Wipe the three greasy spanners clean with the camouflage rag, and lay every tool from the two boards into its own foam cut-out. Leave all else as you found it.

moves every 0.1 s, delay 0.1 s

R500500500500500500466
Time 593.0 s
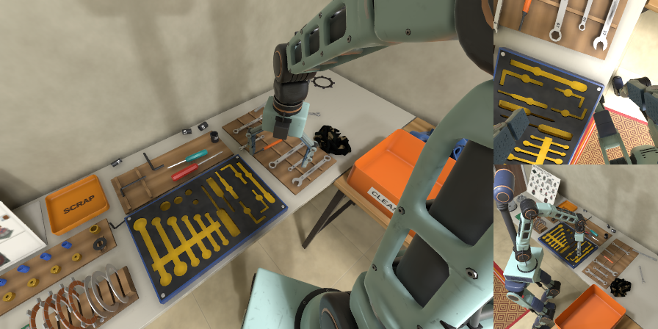C552 R522622350500600500596500471138e538503278

R504501504
R510503509
R521507519500501500500
R532512530500503500500
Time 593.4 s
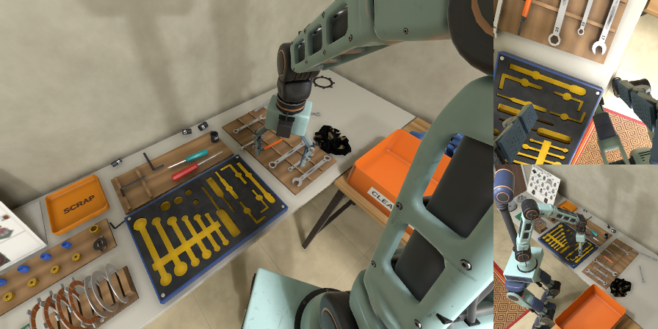C552 R527623355500600500596500471105e539505282

R541514538500508500500
R545515541500513500500
R546515541501515500500
R546515541501516499500
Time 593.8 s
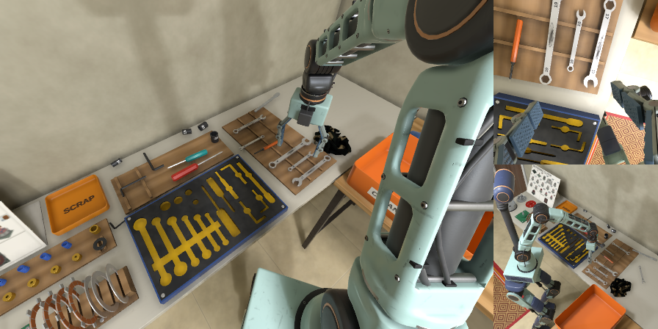C552 R545630372499600499589500455104e544513298

R545515541501517499500
R546516542501517500500
R547516542501517500500
R546515542501517499500
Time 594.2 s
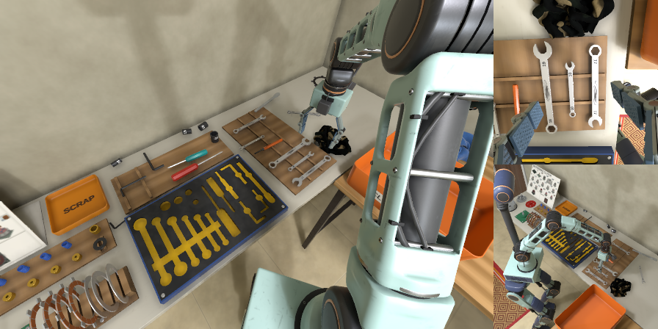C552 R566636390499600499575500434104e551526314

R543515540501513499500
R542515540501509499500
R534512532501505500500
R522507521501502500500
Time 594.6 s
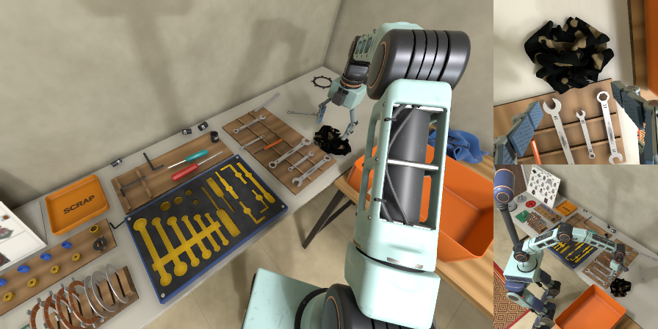C552 R583643406500600499564499423104e559545327

R511503511
R504501504
R501500501
hold
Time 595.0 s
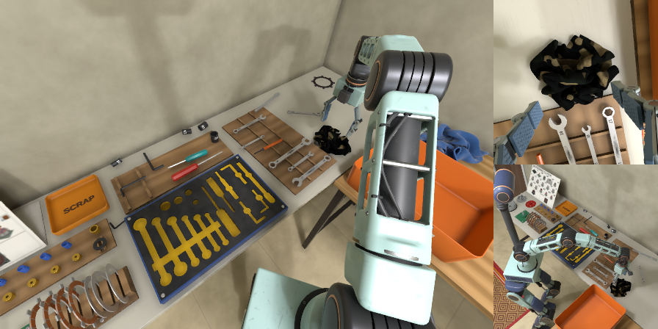C552 R586643409500600499564500423104e561549329

hold
R500505501
R501512502
R503523503
R504533503
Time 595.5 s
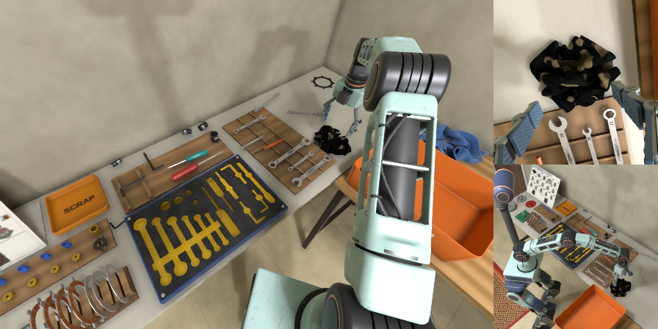C552 R587647410500600500564500423104e562552330

R504536503
R502532502
R501522501
R501514500501500500460
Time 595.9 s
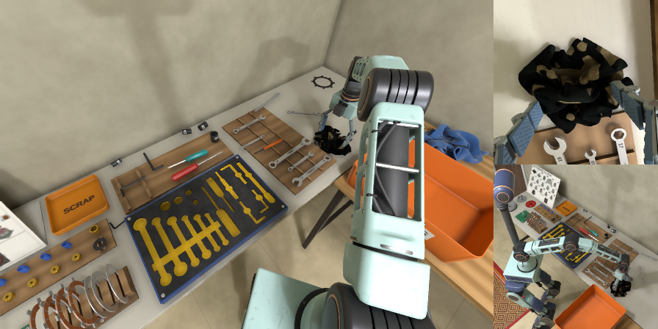C552 R588661411500600499564500423104e563560333

R501507500501500500490
R500503500500500500490
R500500500500500500490
R500500500500500500490
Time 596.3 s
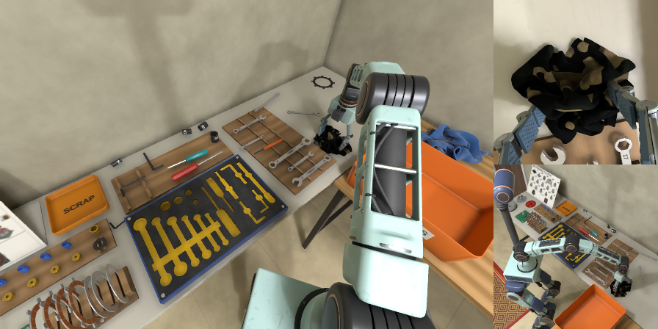C552 R588664411500600500564500423089e563561333

R500499500500500500490
R500500500500500500490
R500500500500500500490
R500500500500500500490
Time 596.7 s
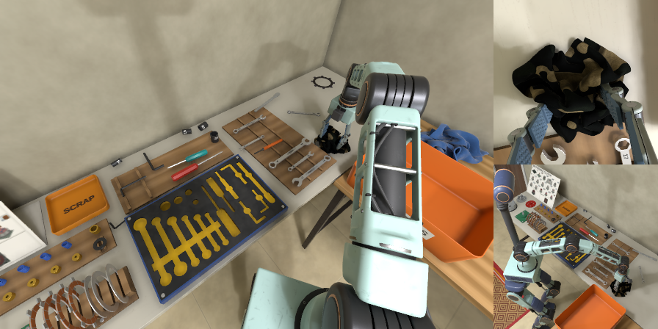C552 R588664411500600500564500423072e563561333

R500500500500500500490
R500500500500500500490
R500500500500500500490
R500500500500500500490
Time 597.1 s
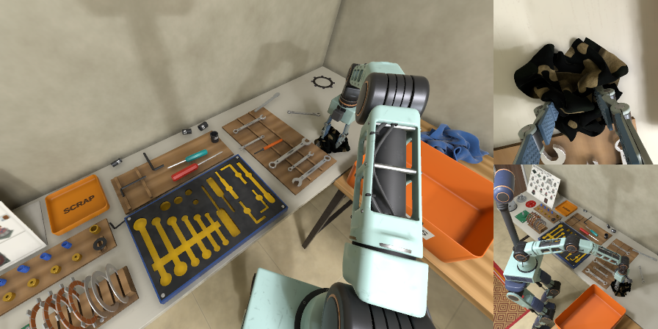C552 R588664411500600500564500423052e563561333

R500500500500500500490
R500500500500500500490
R500500500500500500490
R500500500500500500490
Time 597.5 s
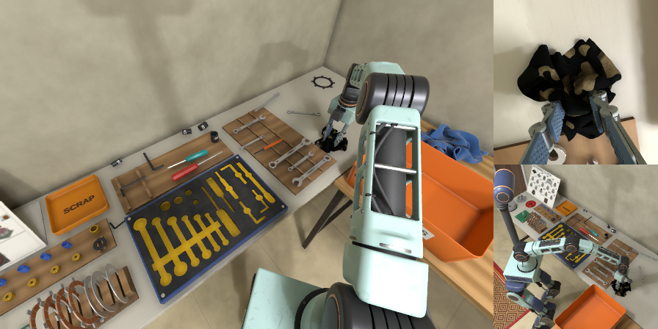C552 R588664411500600500564500423031e563561333

R500500500500500500490
R500500500500500500490
R500500500500500500491
R500500500500500500494
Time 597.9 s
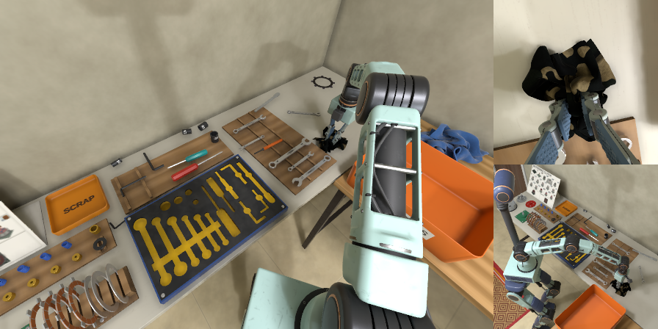C552 R588664411500600500564500423010e563560333

hold
hold
hold
hold
R500500500500500500490
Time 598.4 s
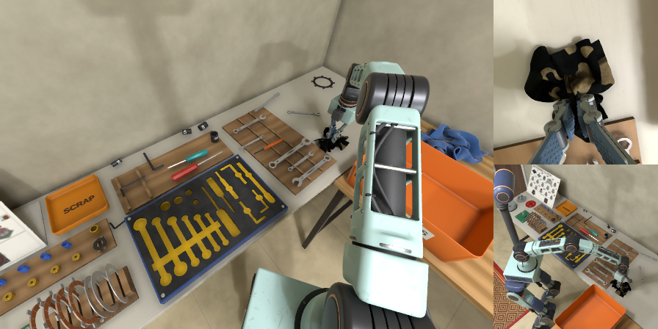C552 R588664411500600500564500423006e563560333

hold
hold
hold
R500495500
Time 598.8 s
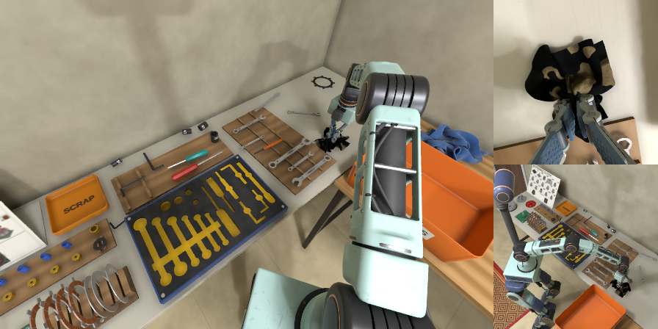C552 R588664411500600500564500423005e563561333

R500487500
R500473499
R499461497500501500500
R496462488500502500500
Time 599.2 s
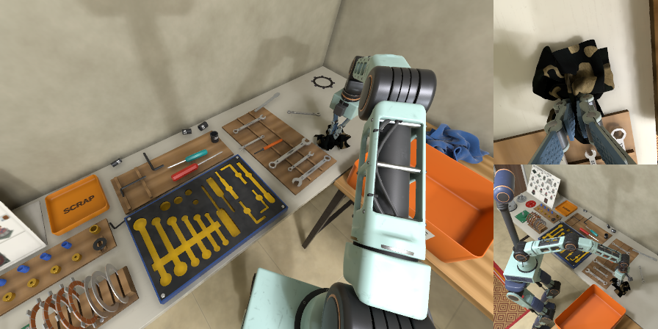C552 R588653410500600500564500423005e562554331

R493474475499503500500
R489486460499504500500
R485494447500505500500
R483498439500505500500
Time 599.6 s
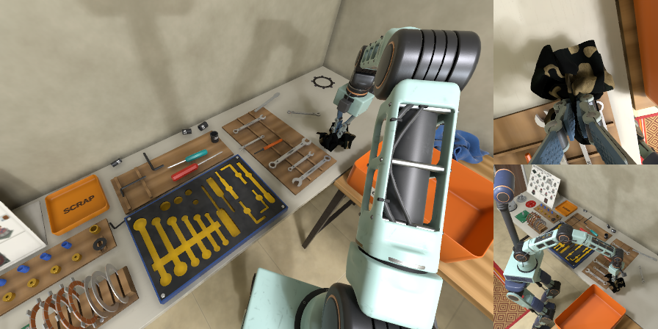C552 R583646394500600501559501419005e558534320

R483499437499505500500
R483500437498506501500
R483499438498506501500
R483499441498505500500
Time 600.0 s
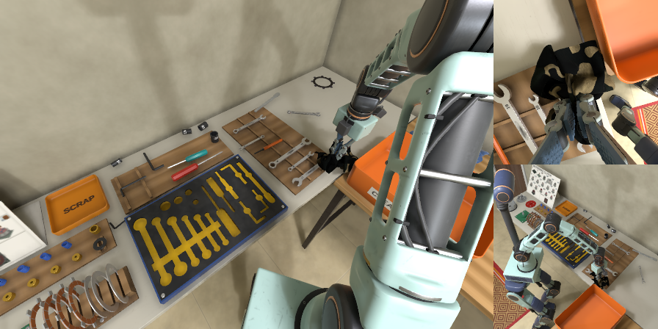C552 R576645367500600501552501415005e553517304

R484500444
R487500454499502501500
R491500469499501501500
R496500483
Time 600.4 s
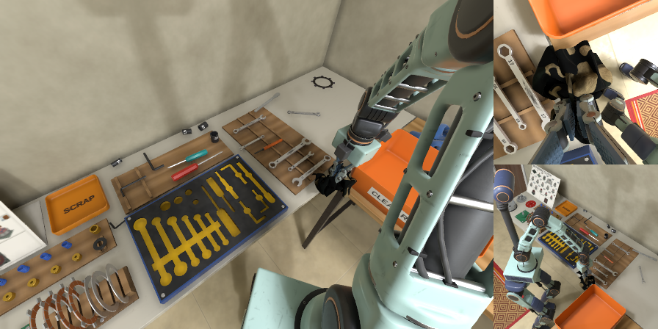C552 R571644348500600501549501413005e549509292

R498501494
hold
hold
hold
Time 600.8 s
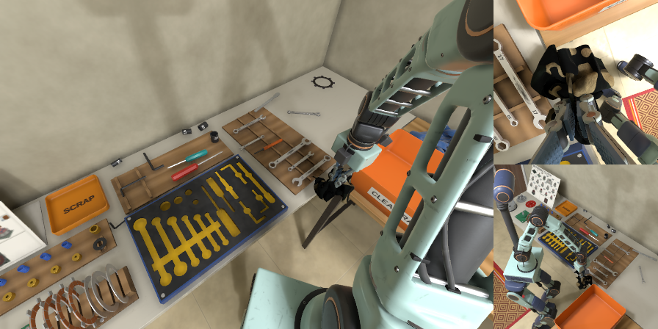C552 R570645346500600500549500413005e549509291

hold
hold
B503498507
B509494521
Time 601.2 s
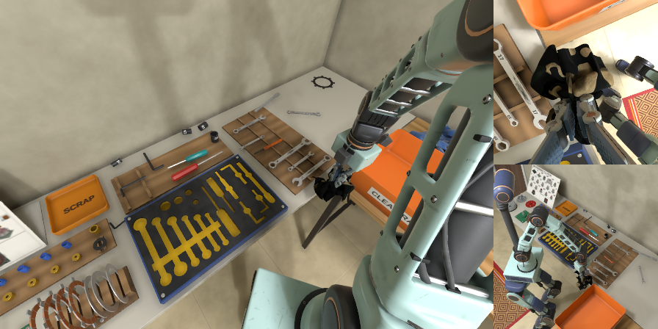C552 R570645346500600500549500413005e549509292

B515489536
B521485549
B526482561
B529481567
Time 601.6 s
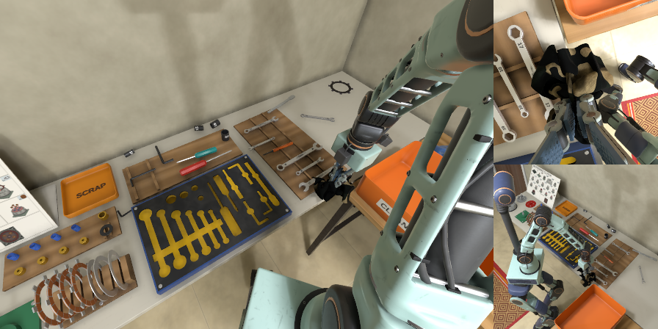C552 R570645346500600500549500413005e549509291

B530481569
B531481570
B529481566
B524484557
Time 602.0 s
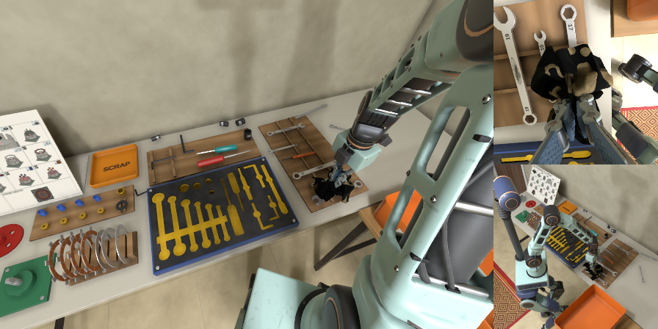C552 R570645346500600500549500413005e549509291

B518487545
B513491531
B507495517
hold
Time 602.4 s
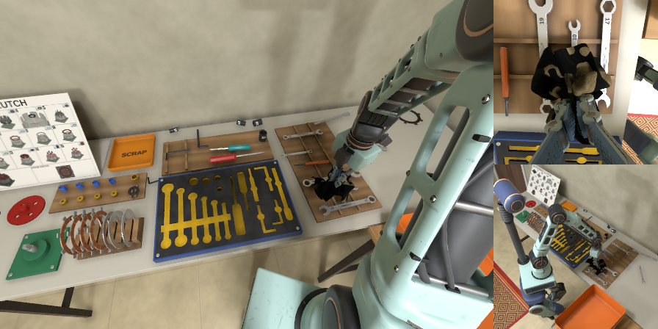C552 R570645346500600500549500413005e549509291

hold
hold
hold
hold
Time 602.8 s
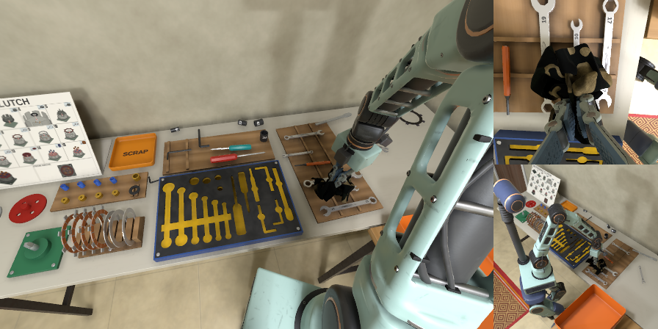C552 R570645346500600500549500413005e549509291

hold
hold
hold
hold
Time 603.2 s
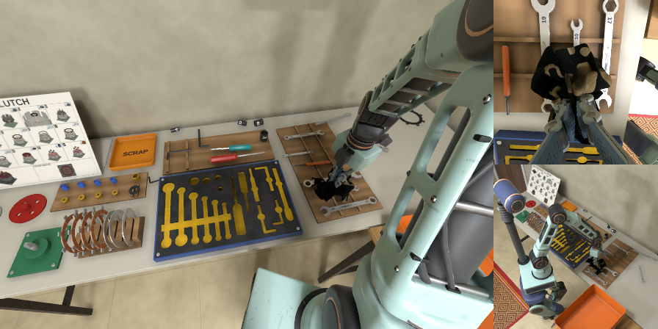C552 R570645346500600500549500413005e549509291

R506500497
R514501494500501500500
R524501490500507500500
R531502486500513500500
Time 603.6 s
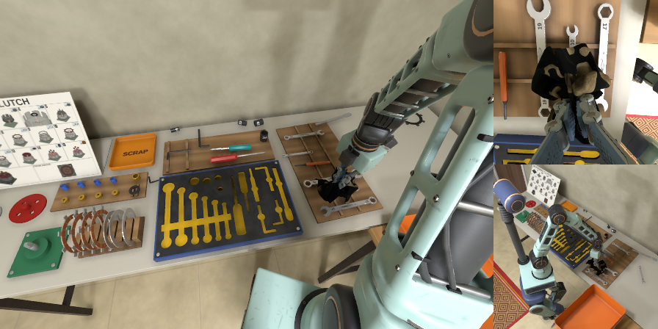C552 R576645344500600500545500411005e551509291

R533502485500517500500
R532503486500518500500
R525505489500512500500
R515506493
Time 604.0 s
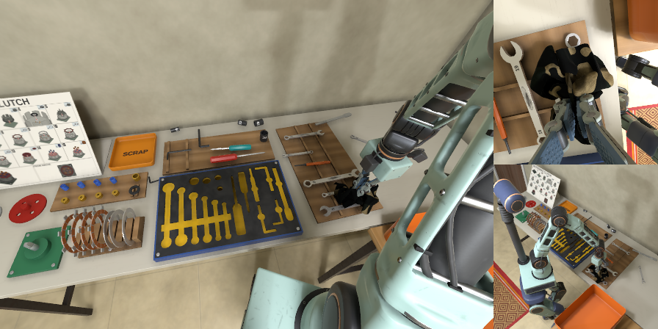C552 R589647338499600500524500403005e556510291

R507504497
hold
R500500500
hold
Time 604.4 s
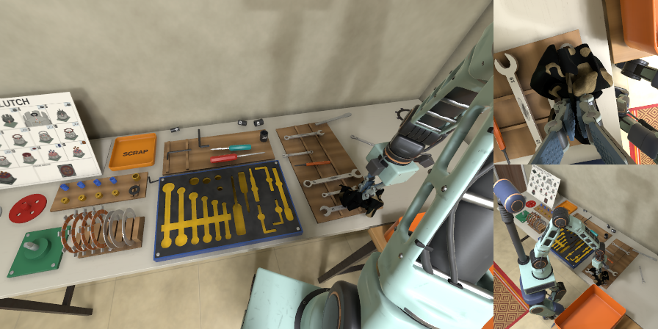C552 R591648337500600500523500403005e557510292

hold
hold
hold
hold
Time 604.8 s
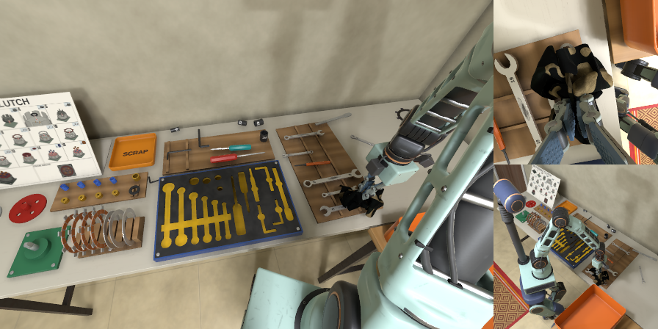C552 R591648337500600500524500403005e557510291

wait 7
R500501500
R500508500
R500515500
R500522500
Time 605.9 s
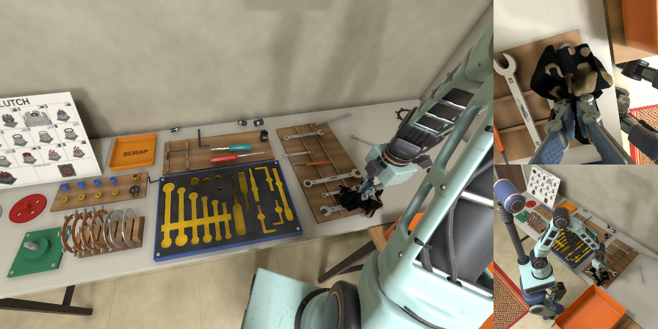C552 R591651337500600500524500403005e558512294

R500524500500501500500
R500519500
R499512499
R493505498
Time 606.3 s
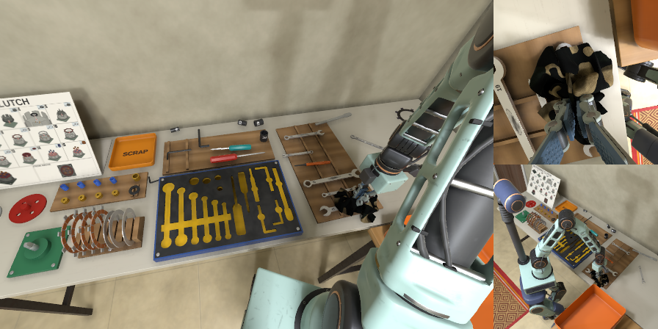C552 R591659337500600500523500403005e561516299

R485502496
R475501494
R469501492
R472501493
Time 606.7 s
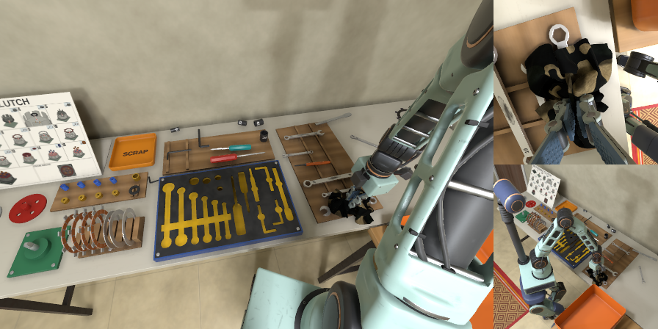C552 R582659335500600500523500403005e556514298

R480501495
R496501499
R511501503
R524501506
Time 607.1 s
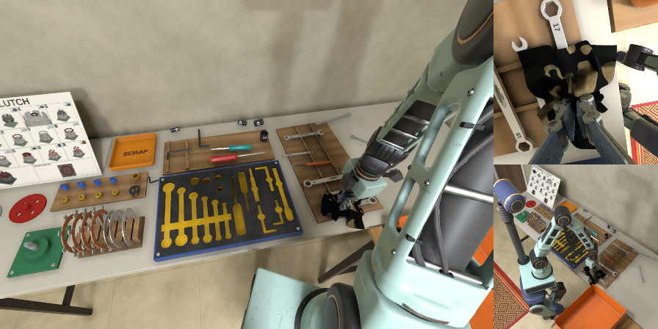C552 R579659334500600500523500403005e555513297

R531501507
R528502506
R519501504500500499500
R504501501
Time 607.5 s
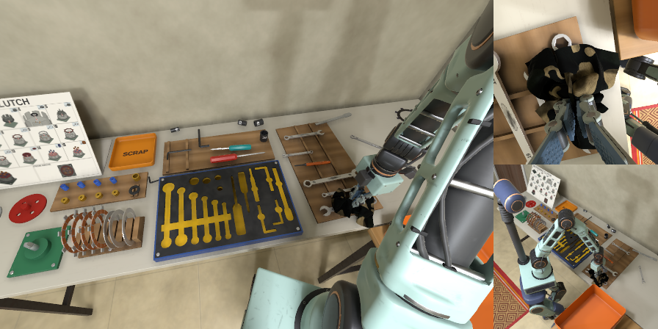C552 R590659337499600500523500403005e561516299

R489501498
R476501494
R469501492
R472501494
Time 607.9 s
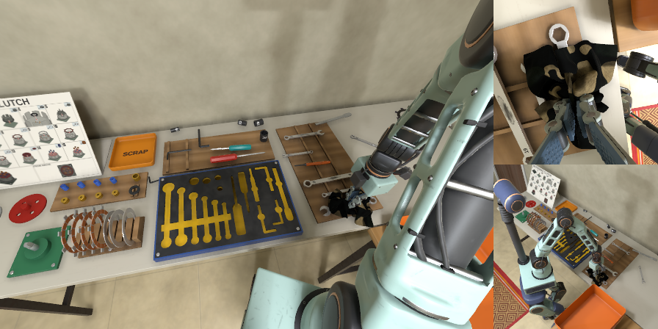C552 R581659335500600500523500403005e556514298

R481501496
R496501499
R511501502
R524501505
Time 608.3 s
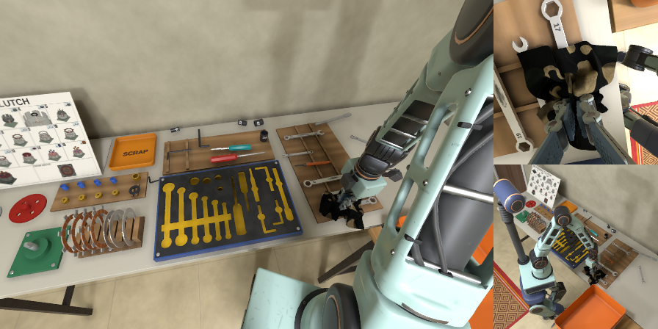C552 R579659334500600500523500403005e555513297

R531501507
R528502506
R521500505
R511494503
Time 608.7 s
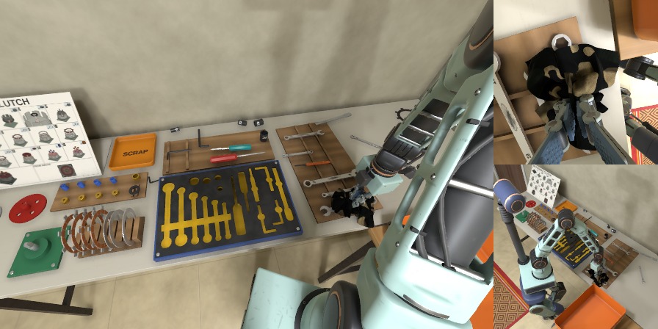C552 R590659337499600500523500403005e560516299

R504487503
R499479508
R498476517
R496483529
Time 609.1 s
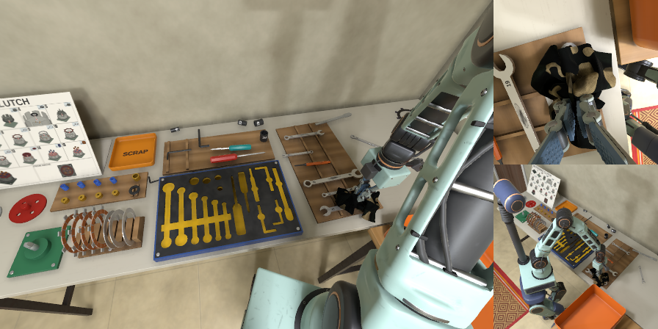C552 R590651341500600500523500403005e557513296

R495492539
R493498545
R493499545
R495500534
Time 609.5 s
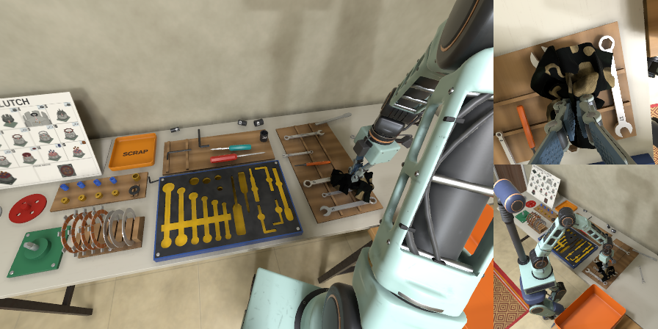C552 R588649359500600499523499403005e555518305

R497500521
R499500509
hold
R500500500
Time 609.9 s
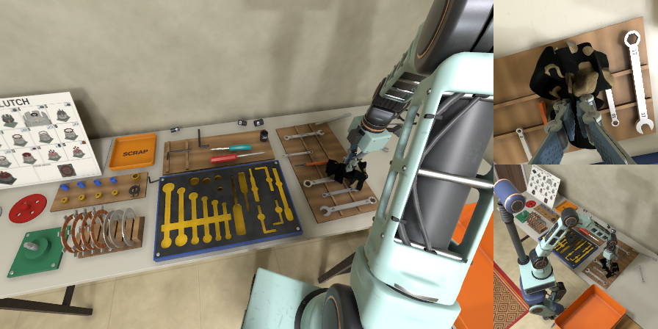C552 R587649365500600500523500403005e555520307

hold
hold
hold
hold
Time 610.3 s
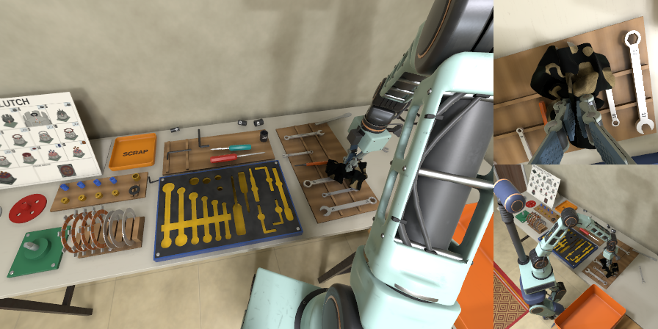C552 R587649365500600500523500403005e555520307

hold
hold
hold
hold
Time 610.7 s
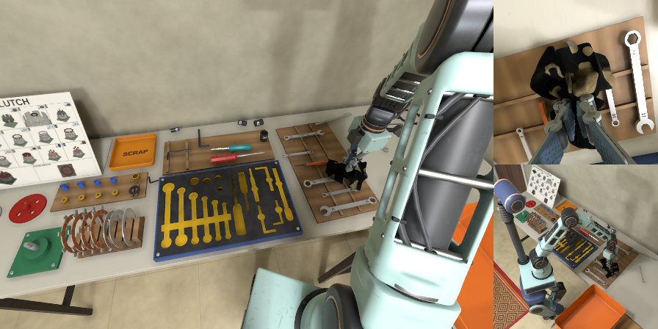C552 R587649365500600500523500403005e555520307

hold
hold
hold
hold
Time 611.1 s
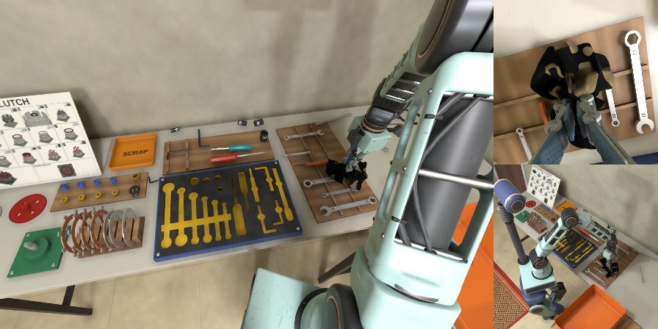C552 R587649365500600500523500403005e555520307

hold
R500507500
R500514500
R500520500
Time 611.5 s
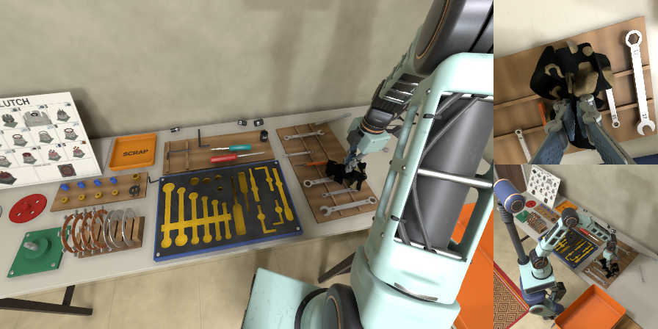C552 R587652365500600500523500403005e556522309

R500521500
R500517500
R499511500
R492505498
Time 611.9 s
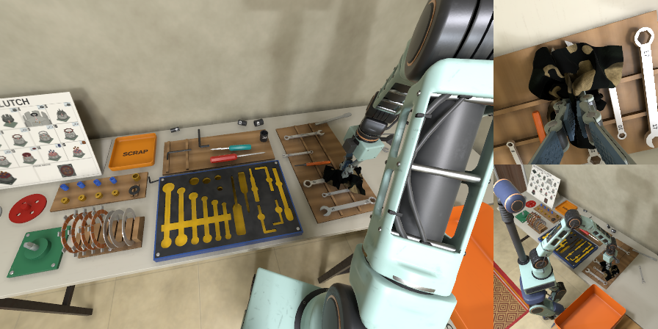C552 R587659365500600500523500403005e557525312

R484501496
R475501494
R469501493
R472501493
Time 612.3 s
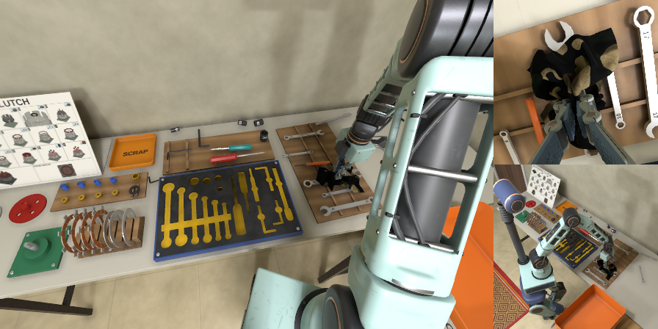C552 R577659363500600500523500403005e552523311

R481501495
R497501499
R511501502
R524501505
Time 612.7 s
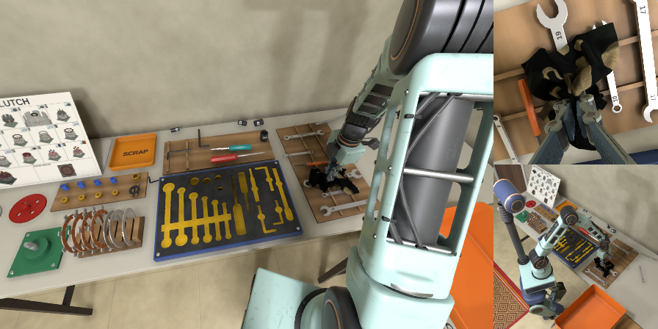C552 R575659362500600500523500403005e551522310

R531501507
R527501506
R519501504
R504501501
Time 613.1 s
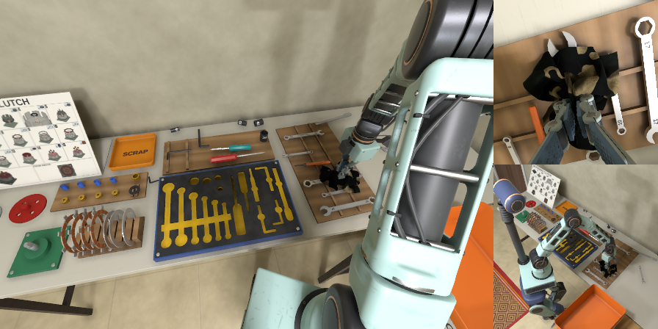C552 R585659365500600500523500403005e557525312

R489501497
R476501494
R469501492
R471501493
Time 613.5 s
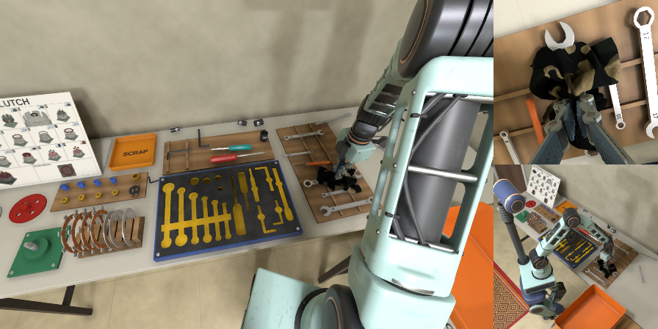C552 R577659363500600500523500403005e552523311

R480501495
R496501499
R511501502
R524501505
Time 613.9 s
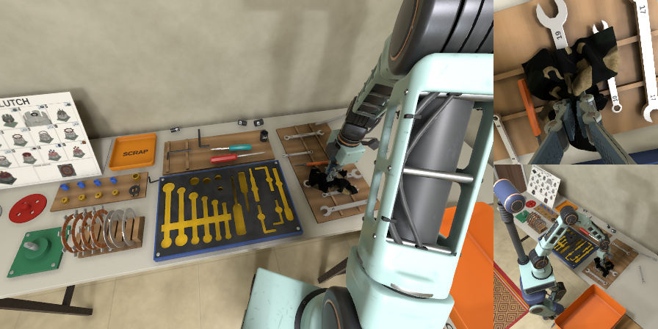C552 R575659362500600500523500403005e551522310

R531501507
R528501506
R520500505
R510494503
